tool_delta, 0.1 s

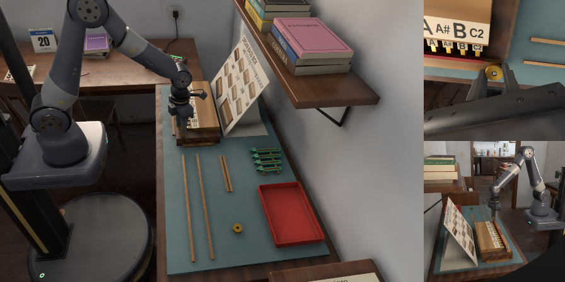R -88 731 862, -1 100 0, 53 0 -85, 29. Base. Camera 830, 3 68 73, 100 -4 0

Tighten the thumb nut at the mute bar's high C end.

R499499500500500469513 B500500500
